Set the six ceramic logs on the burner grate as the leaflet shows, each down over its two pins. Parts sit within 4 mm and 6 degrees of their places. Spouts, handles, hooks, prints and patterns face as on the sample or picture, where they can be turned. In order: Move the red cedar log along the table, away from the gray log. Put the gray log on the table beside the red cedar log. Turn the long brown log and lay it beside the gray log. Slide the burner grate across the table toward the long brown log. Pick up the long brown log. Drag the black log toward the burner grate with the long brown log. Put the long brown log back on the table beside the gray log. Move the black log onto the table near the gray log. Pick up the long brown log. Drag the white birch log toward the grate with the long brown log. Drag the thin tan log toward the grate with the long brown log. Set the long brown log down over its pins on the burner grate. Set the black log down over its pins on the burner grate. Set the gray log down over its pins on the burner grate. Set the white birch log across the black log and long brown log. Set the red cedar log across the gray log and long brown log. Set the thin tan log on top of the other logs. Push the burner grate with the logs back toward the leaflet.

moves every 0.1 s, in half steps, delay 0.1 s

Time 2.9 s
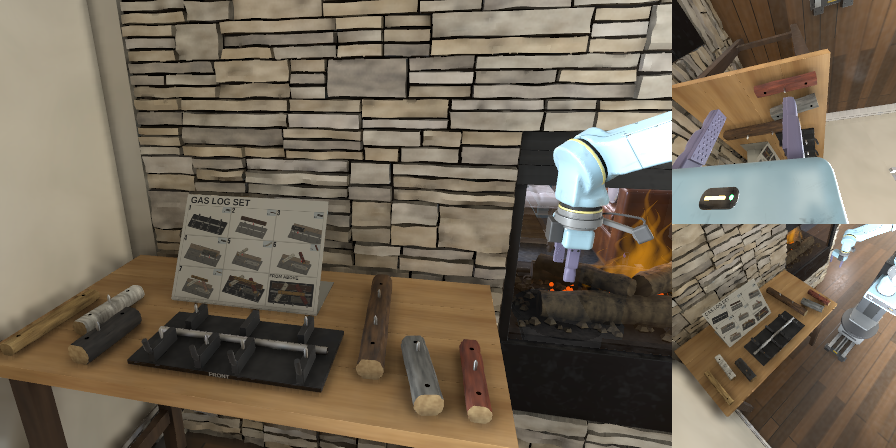C519 R596592425500600501477501403072e633515357

hold
B503500497
B512500491
B525500482
B536501474
B545502466
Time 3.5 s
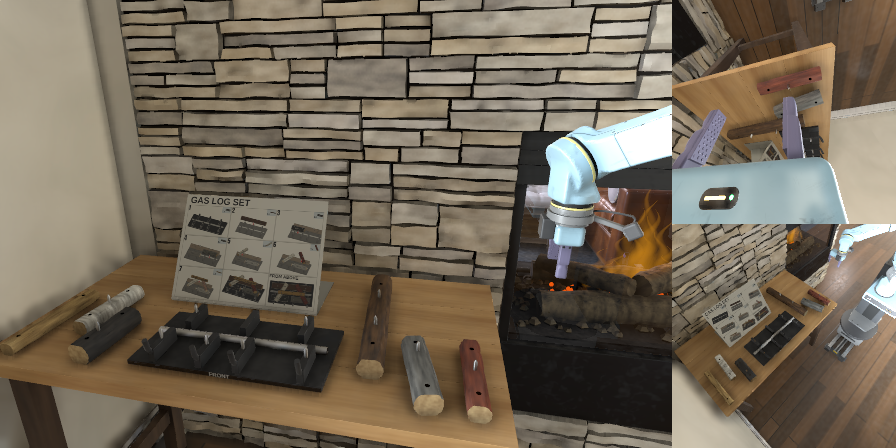C519 R593592429500600501473501404072e629515359

B554502460
B560504456
B561507455
B560509455
B558511456
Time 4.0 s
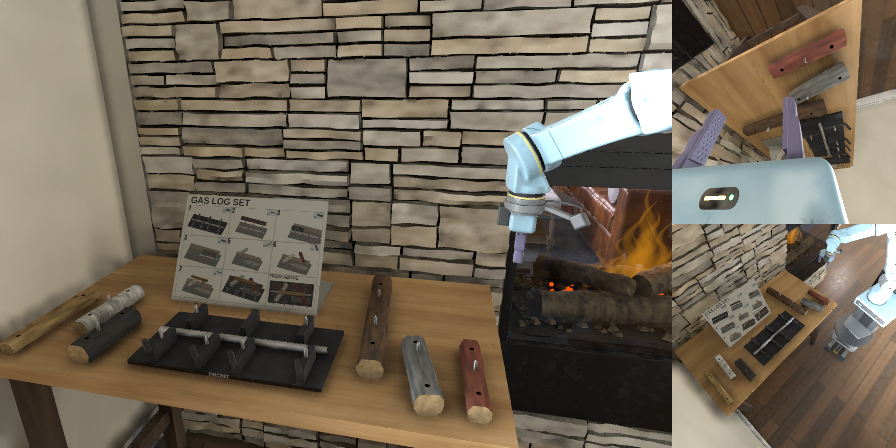C519 R581592446500600501458501409072e607515371

B553512459
B545512465
B529508472
B510503480
B499500488
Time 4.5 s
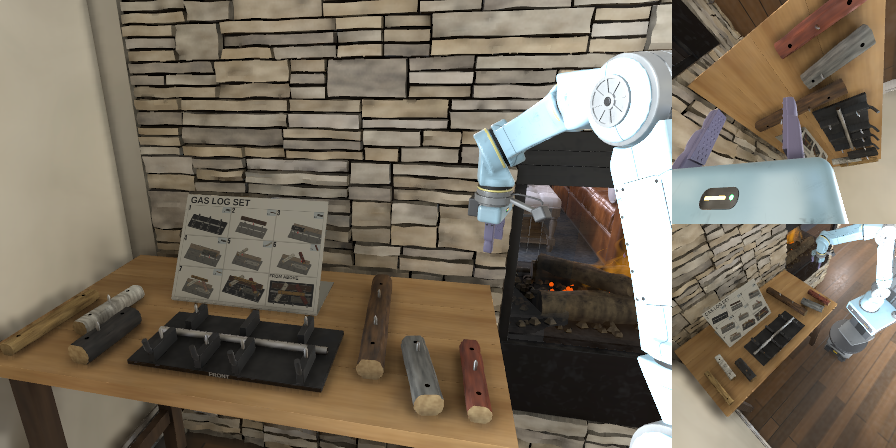C519 R573592458500600500446501416072e587515381

hold
hold
hold
hold
hold
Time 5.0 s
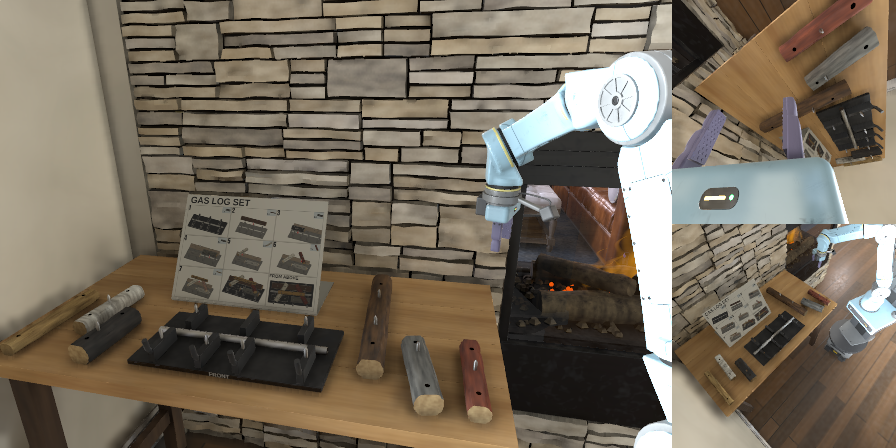C519 R576592458500600501445501417072e588515381

R496510495500502500492
R492522493500506500500
R488532489500514500500
R485540487500522500500
R483542486500528500500
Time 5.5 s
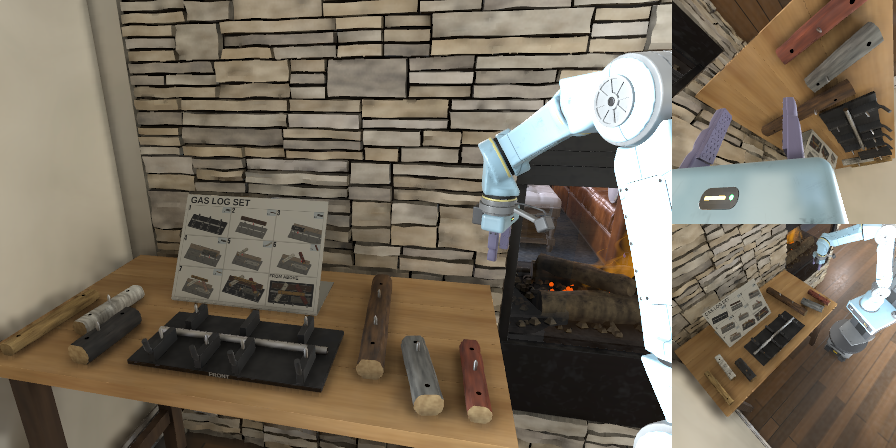C519 R574597456500600501439500421064e587515381

R483544486500534500500
R484544484500534500500
R482544483500534500500
R483544486500534500500
R483544486500534500500
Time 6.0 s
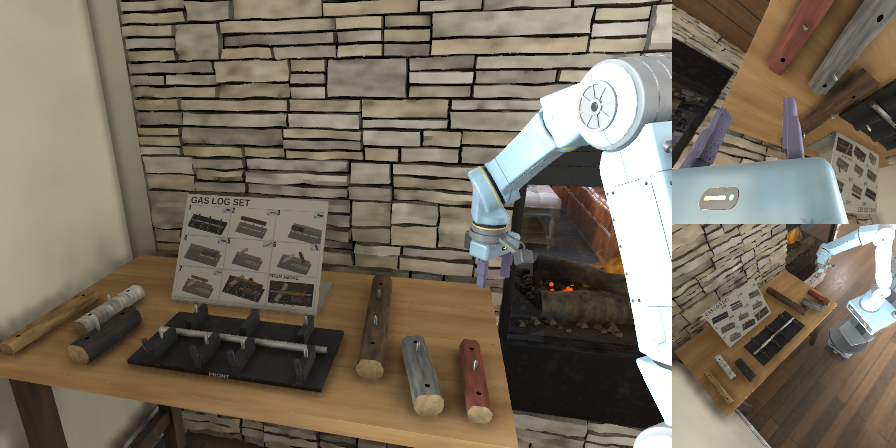C519 R570610452500600501417500444064e583516383

R484544484500534500500
R484544484500536500500
R483544486500534500500
R481544485500534500500
R483542486500534500500
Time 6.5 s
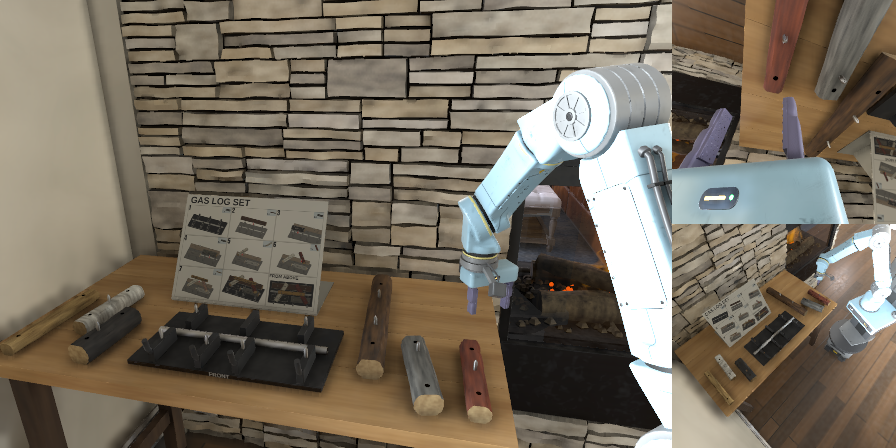C519 R565622448500600500403500475064e578518386

R484544484500534500500
R484546484500534500500
R482546483500534500500
R483542486500530500500
R485540487500526500500
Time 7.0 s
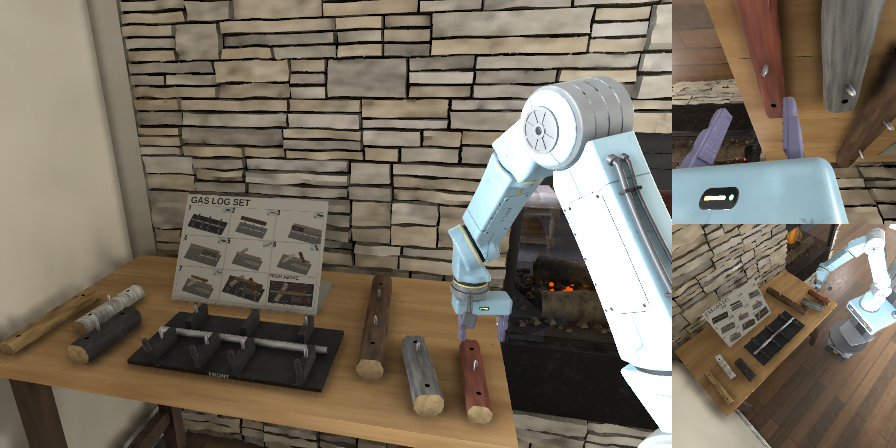C519 R560634443500600500400500507064e570522389

R488534489500518500500
R491524492500508500500
R496512495
hold
hold
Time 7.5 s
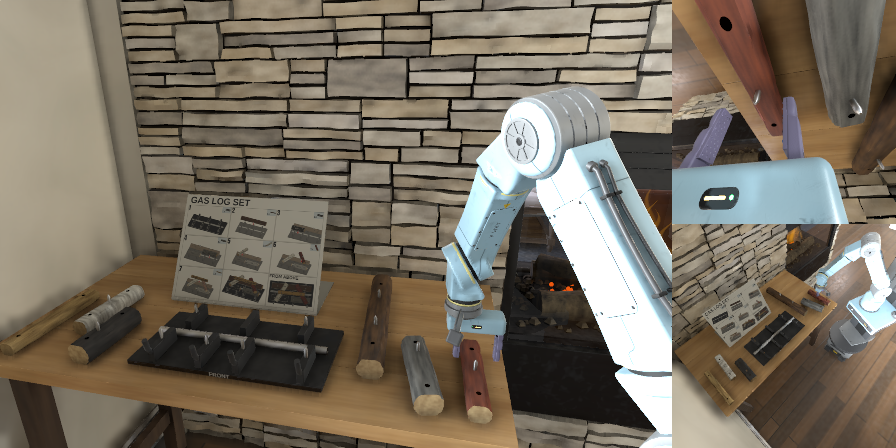C519 R557641441500600500402500519064e566525392

R500500500
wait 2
R500510500
R500520500
R501532498
R504542498
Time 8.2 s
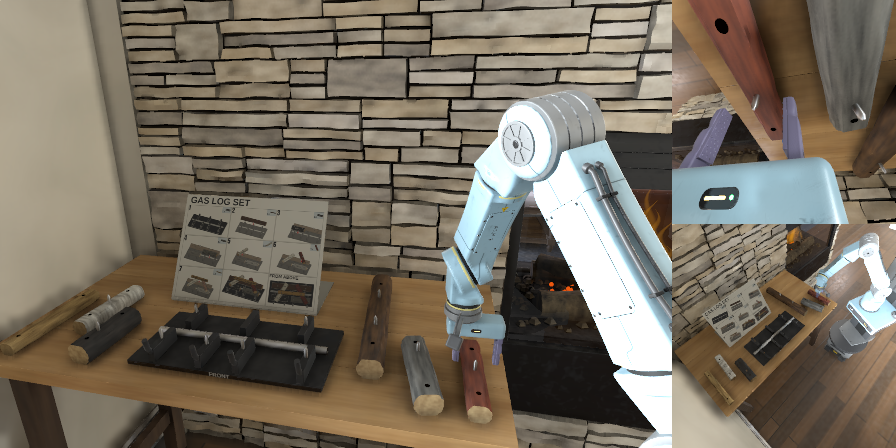C519 R557644441500600500402500518064e565526394

R505546499
R507544500
R505534499
R505522499500500500460
R505510499500500500460
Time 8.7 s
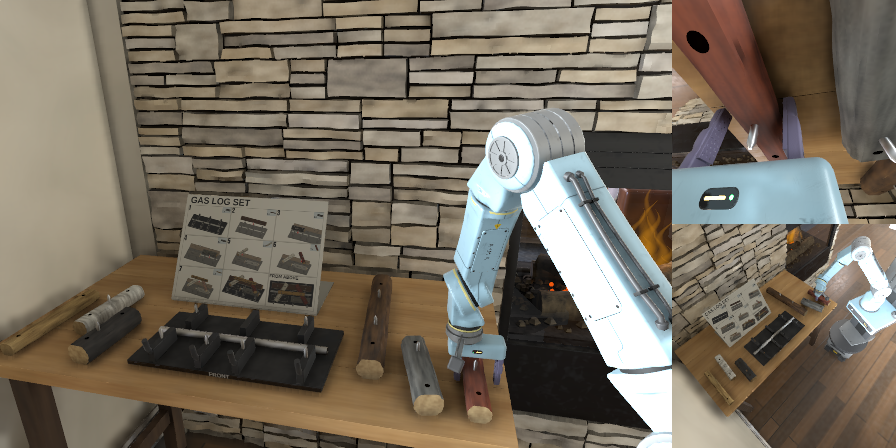C519 R559655440500600500402500518064e564532401

R507502500500500500460
R504500498500500500460
R500500500500500500460
R500500500500500500490
R500500500500500500490
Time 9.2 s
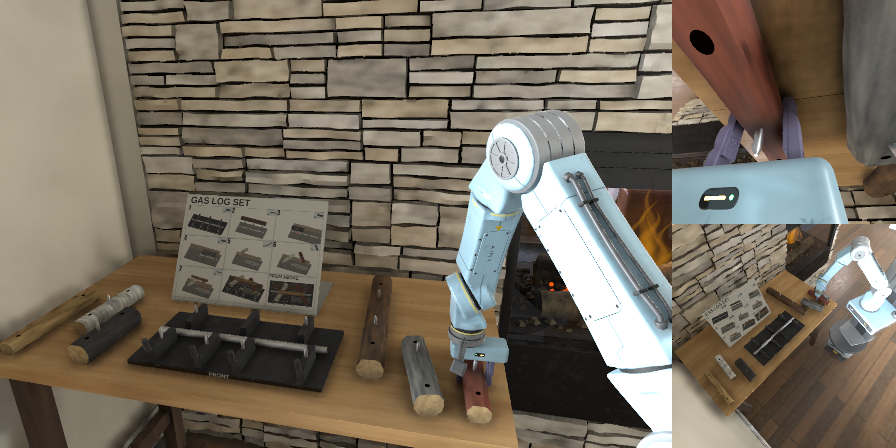C519 R560656440500600500402500518043e565533402

R500500500500500500490
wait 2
R500488500
R501478505
R507476527
R514480556
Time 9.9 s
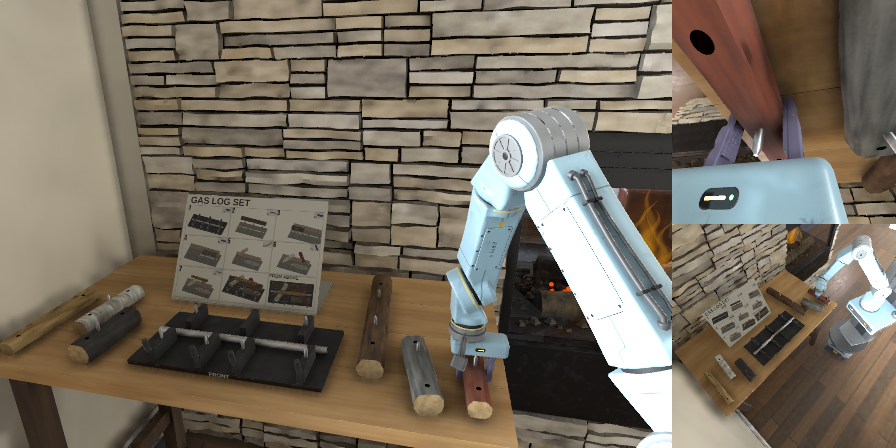C519 R560653441499600500402499518043e565532401

R520488578
R526496591
R527498598
R526500600
R527500598
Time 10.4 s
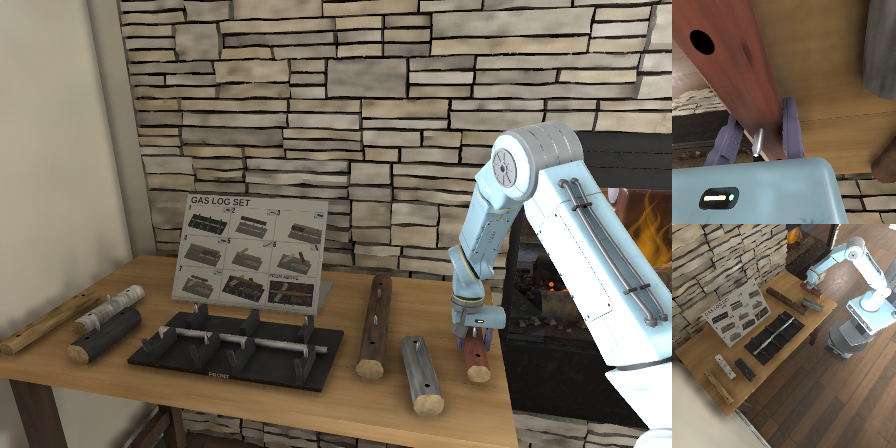C519 R566651465500600500402500518043e569538409

R527500598
R525498597
R525500597
R527500598
R528500597
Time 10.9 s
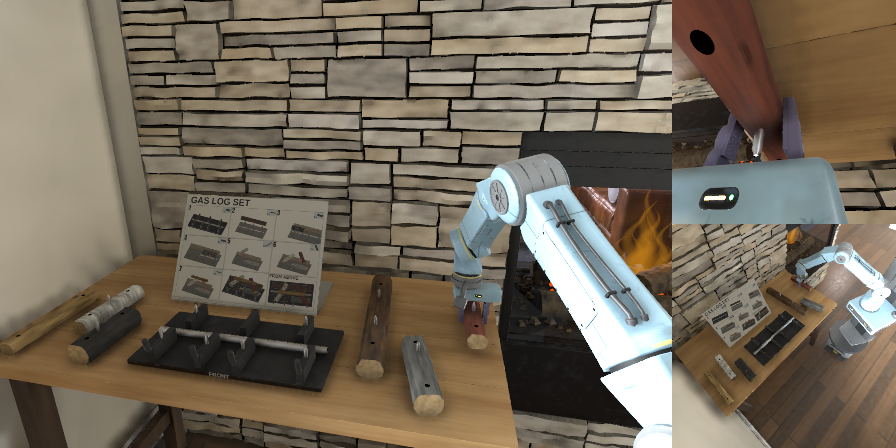C519 R574651492500600500402500518043e574552423

R524500587
R520500581
R519500575
R518504566
R513510549
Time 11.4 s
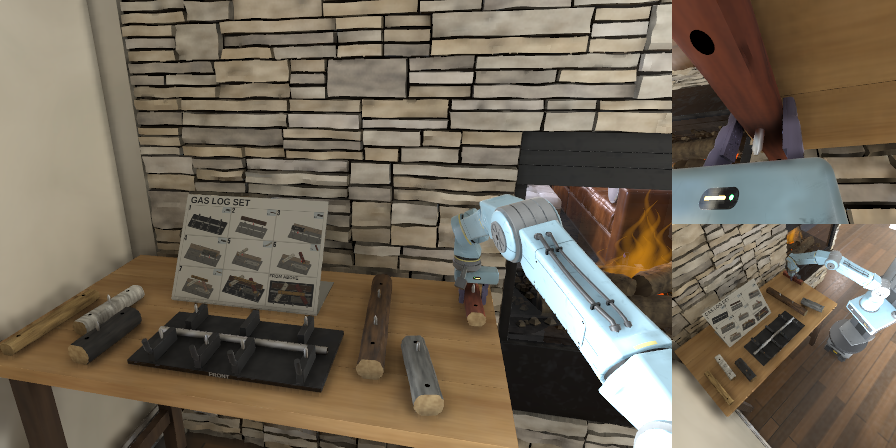C519 R580651514500600500402500518043e580574436

R506518526
R502518508
R499510502
R499506502
R500504500
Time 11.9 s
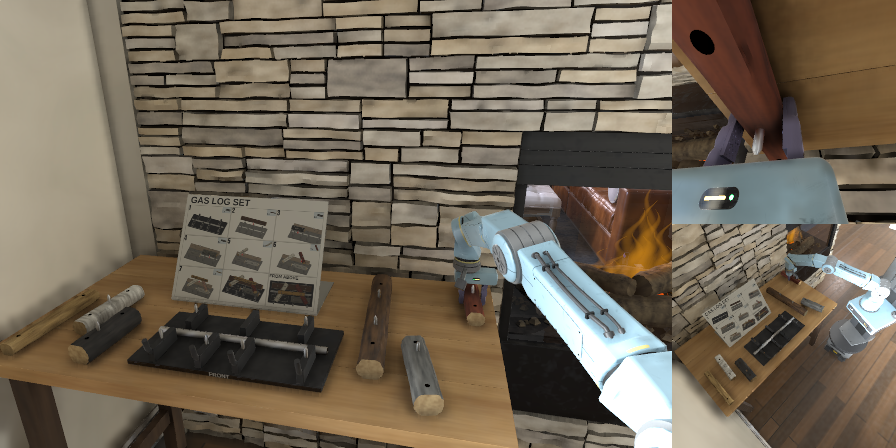C519 R581655519500600500402500518043e583586440

hold
R500502500
R500504500500500500514
hold
R497502501
R493502500
R490502501
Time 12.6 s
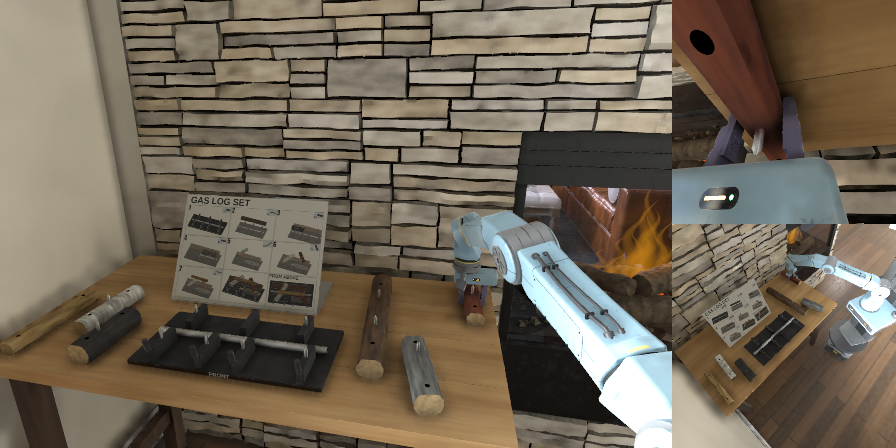C519 R581656519500600500402500518043e583586440

hold
hold
hold
hold
hold
R500488500
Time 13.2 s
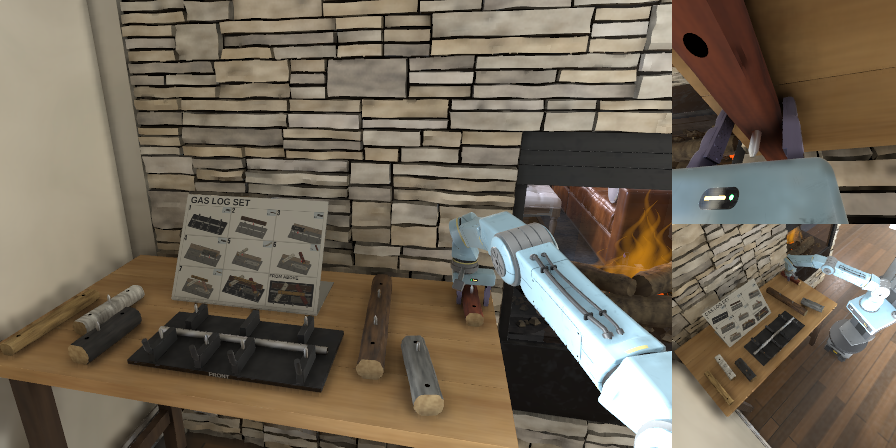C519 R580656519500600500402500518057e583587440

R500470500
R499442497
R495426493500500500515
R483442477503498499500
R473474459503496499500
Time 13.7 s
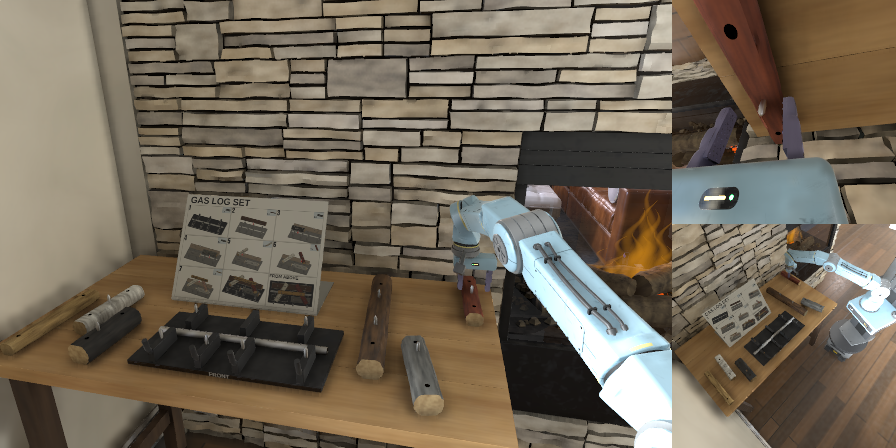C519 R579643518500600501402500518061e582580438

R469484450503496499500
R463486440505496499500
R455490426505496499500
R449490416505496499500
R445492411505494499500
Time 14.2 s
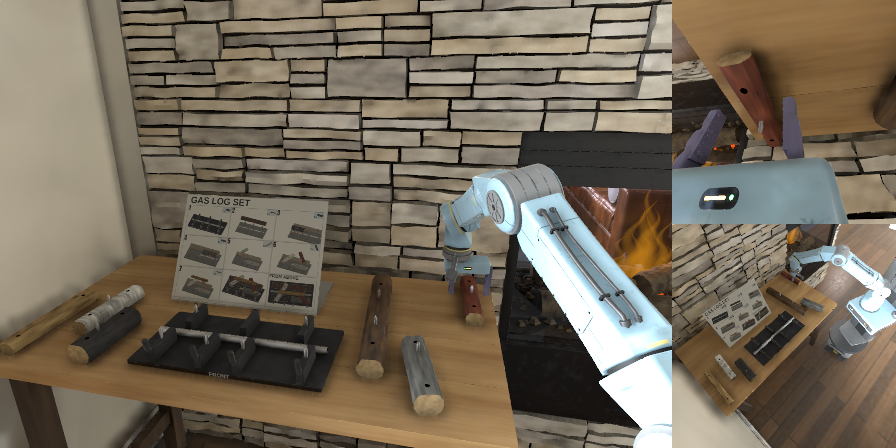C519 R568639501500600506401500514072e574557426

R445490411505494499500
R446492409505494499500
R444492408505494499500
R443490407505494499500
R443490410507494500500
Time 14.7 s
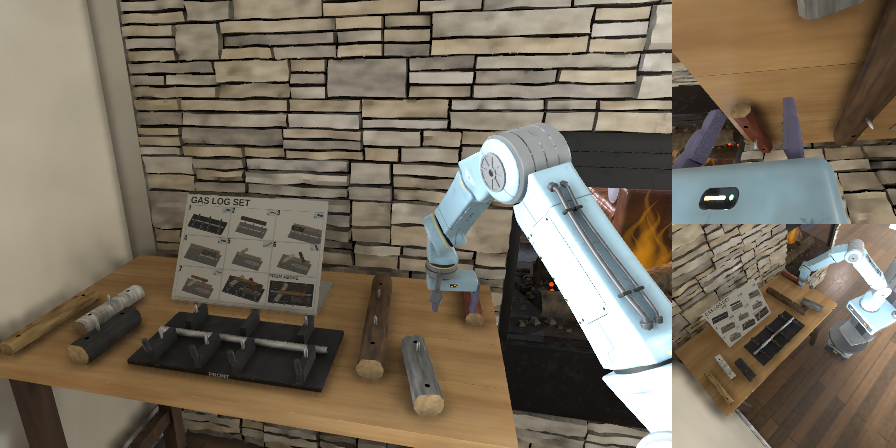C519 R553637476501599512400500508072e564538408

R444492408507494500500
R444492408505494499500
R443490410505494499500
R446494414507494500500
R451502421
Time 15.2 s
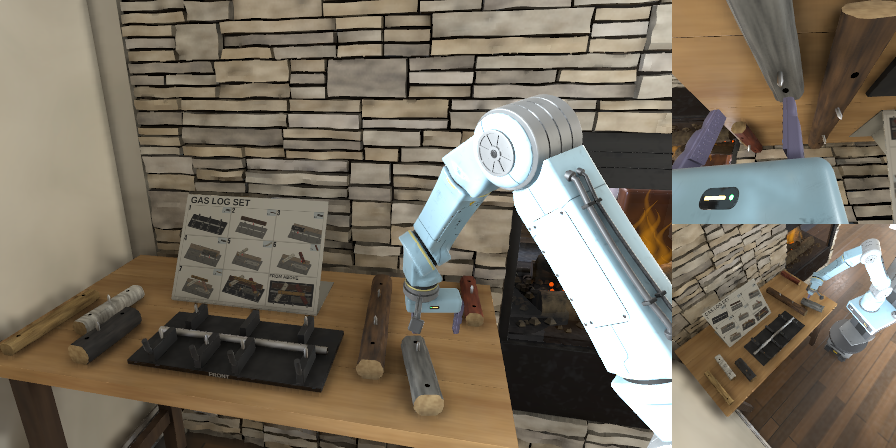C519 R537634451501598519400500503072e556528388

R463512440503496499500
R479522467
R493520492
R498512499
hold
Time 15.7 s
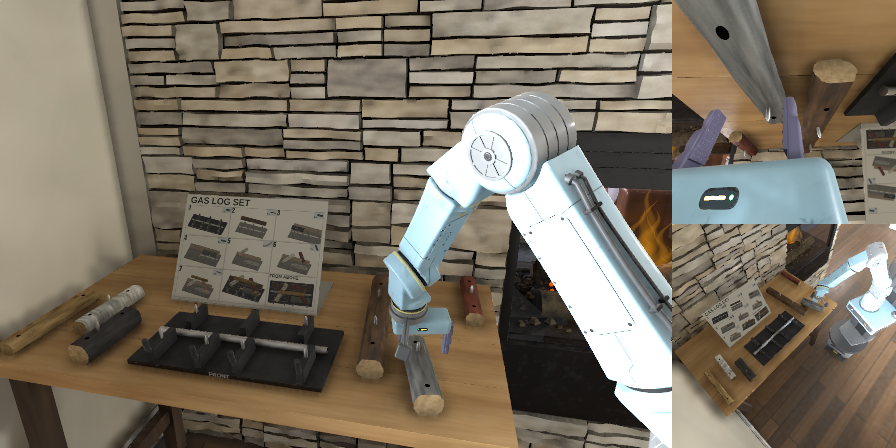C519 R530638440500598521400500501072e550526380

hold
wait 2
R499510502
R500522504
R500536507
R501544510
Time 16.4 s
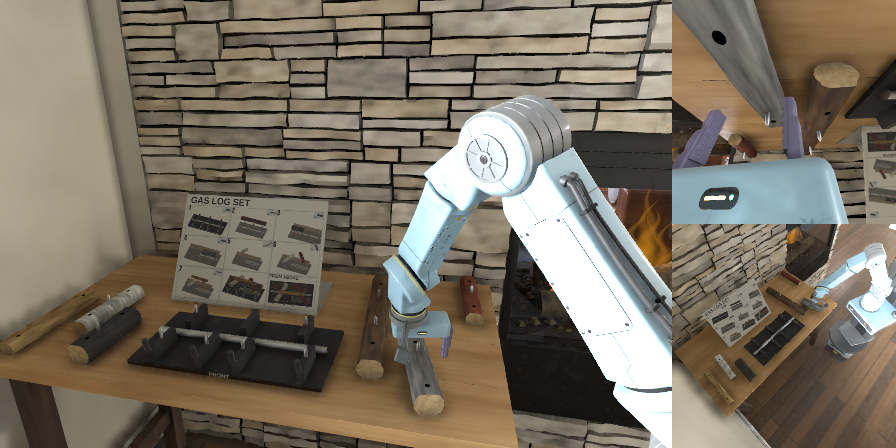C519 R530641441500598521400500500072e549528382

R501548510
R504546509
R505534507499502502500
R504524505499502502460
R505512503500500500460
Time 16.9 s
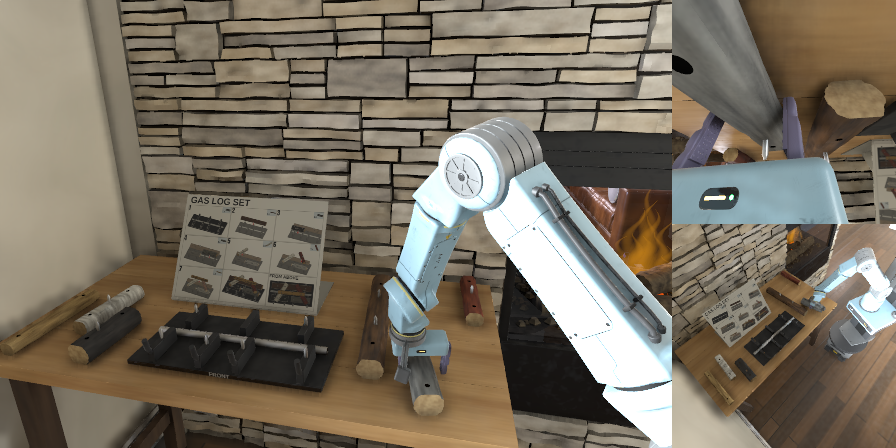C519 R531652443500598521400500501072e546535390

R504504500500500500460
R503500499500500500460
R501500498500500500460
R501500498500500500490
R500500500500500500490
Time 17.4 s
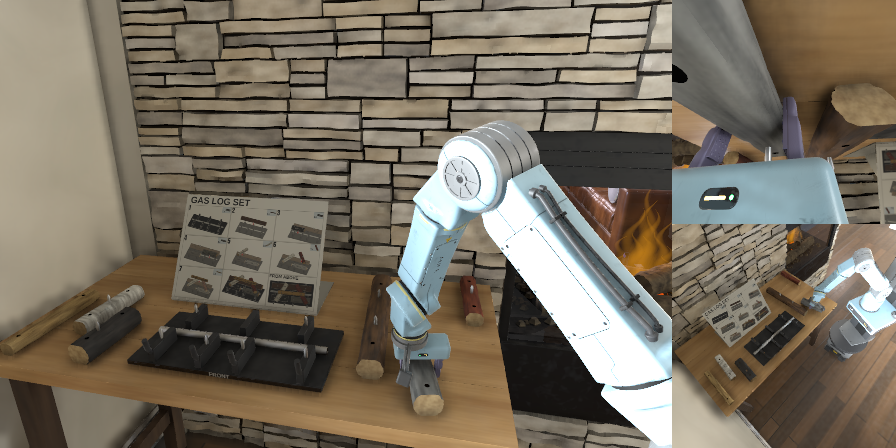C519 R532654443500598521400500501055e546536392

R500500500500500500490
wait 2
R500488500
R501476505
R508474530
R517480558500502500500
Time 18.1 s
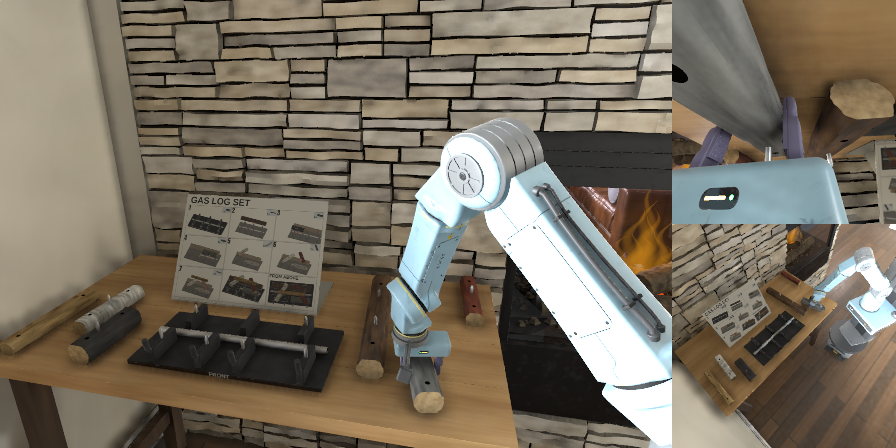C519 R532652444500598521400499501055e547534391

R525488581500504500500
R530494593501506498500
R531498599501506498500
R529498598500506500500
R529498598500506500500
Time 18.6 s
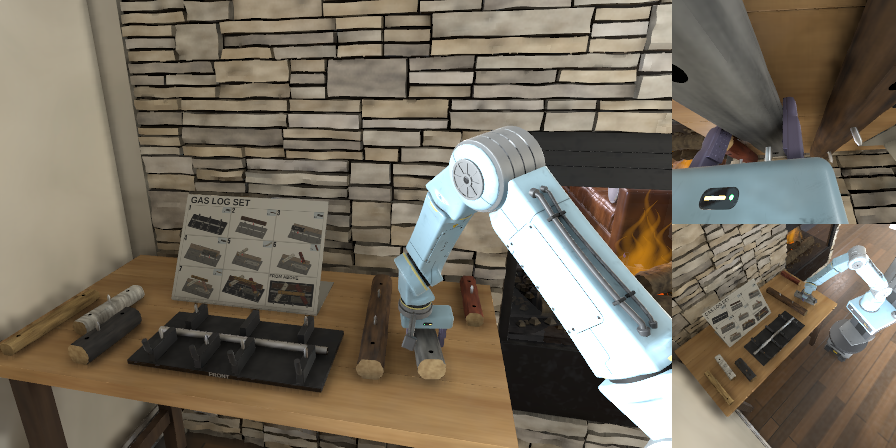C519 R539649466501598521400500505055e553539402

R530498600502506501500
R530498600503506499500
R529498598501506498500
R528500599500506500500
R531500599502506501500
